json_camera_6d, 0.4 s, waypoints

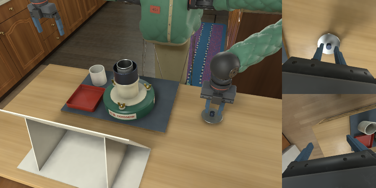R -410 -287 986, 6 73 68, 94 19 -29, 110. L 275 63 825, 6 73 68, 94 19 -28, 35. Camera 663, -6 -73 -68
{"right": {"position": [-0.410, -0.287, 0.986], "rotation": [0.337, -0.660, 0.672, 0.939, 0.189, -0.286], "gripper": 0.110}, "left": {"position": [0.275, 0.063, 0.825], "rotation": [0.335, -0.659, 0.674, 0.940, 0.189, -0.283], "gripper": 0.035}}

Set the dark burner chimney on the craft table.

{"right": {"position": [-0.411, -0.287, 0.987], "rotation": [0.337, -0.659, 0.672, 0.939, 0.189, -0.286], "gripper": 0.110}, "left": {"position": [0.235, -0.043, 0.737], "rotation": [0.335, -0.658, 0.675, 0.940, 0.189, -0.283], "gripper": 0.035}}
